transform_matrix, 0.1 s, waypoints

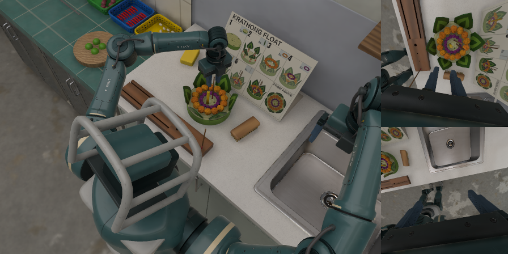R 371 -305 1456, 0 0 -100, 0 -100 0, 110. L 539 169 1161, -1 -1 -100, 95 -32 -1, 28. Base. Camera -86 -271 2109, 38 34 -86, 66 -75 0
right matrix: 1.000 0.000 0.000 0.371 0.000 -1.000 0.001 -0.305 0.000 -0.001 -1.000 1.456; gripper: 0.110
left matrix: 0.320 0.947 -0.013 0.539 0.947 -0.320 -0.005 0.169 -0.009 -0.010 -1.000 1.161; gripper: 0.028
base: 0.000 0.000 0.000

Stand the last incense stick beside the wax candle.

right matrix: 1.000 0.000 0.000 0.371 0.000 -1.000 0.000 -0.305 0.000 0.000 -1.000 1.456
left matrix: 0.725 0.688 -0.037 0.494 0.688 -0.725 -0.004 0.139 -0.029 -0.022 -0.999 1.152
